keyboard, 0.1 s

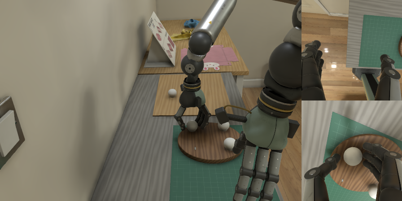R 113 568 900, -1 100 0, 94 1 33, 50, tips 0 -34 145, 23 32 147, 0 33 147, -23 33 146. L 160 396 443, -26 97 4, 11 -1 99, 126, tips 0 76 145, 23 -74 147, 0 -74 147, -23 -74 147. Base. Camera 617, -3 45 89, 100 7 0

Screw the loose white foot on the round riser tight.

R> d1 s1 q12 x1
